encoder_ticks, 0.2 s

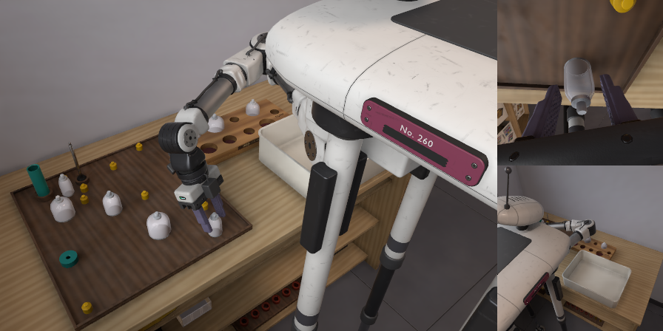R joints 23 95 -97 138 110 -81 89, 395 201 812, -32 -13 -94, 38 -92 0, 46. Torso joints 564. Base. Camera -169 538 1528, 60 -47 -64, -61 -79 1
2309,3134,949,3617,3295,1123,3063,46,564,0,0,2048

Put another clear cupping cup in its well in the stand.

2307,3128,935,3617,3279,1129,3063,46,564,0,0,2048
